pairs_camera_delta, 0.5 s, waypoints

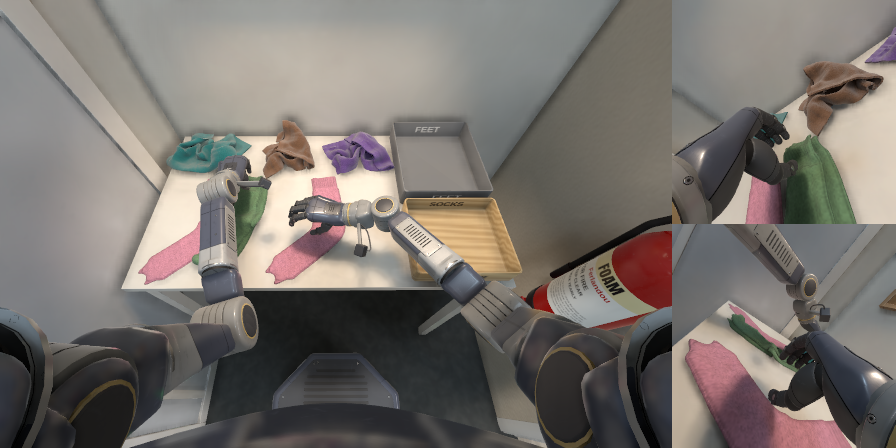R -89 7 753, -56 34 76, -80 -45 -40, 50, tips 15 14 125, 21 79 126, 4 79 125, -13 80 122, -27 82 110. L -276 -142 847, -4 20 98, 11 98 -19, 35, tips 15 -22 124, 21 -71 125, 4 -71 125, -13 -72 122, -28 -74 109. Base. Head 0 58. Camera 1509, 0 -53 -85

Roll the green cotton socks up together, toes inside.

R: position x=+0 y=+0 z=+0 grip=-1 thumb thumb_x=+0 thumb_y=+0 thumb_z=+0 middle middle_x=+0 middle_y=+0 middle_z=+0 little little_x=+0 little_y=+0 little_z=+0 | L: position x=-46 y=+132 z=-107 rotation rx=-12.5 ry=+12.4 rz=+22.8 grip=+1 thumb thumb_x=+0 thumb_y=+0 thumb_z=+0 middle middle_x=+0 middle_y=+0 middle_z=+0 ring ring_x=+0 ring_y=+0 ring_z=+0 little little_x=+0 little_y=+0 little_z=+0 | base forward=+0 left=+0 turn_left=+0.0
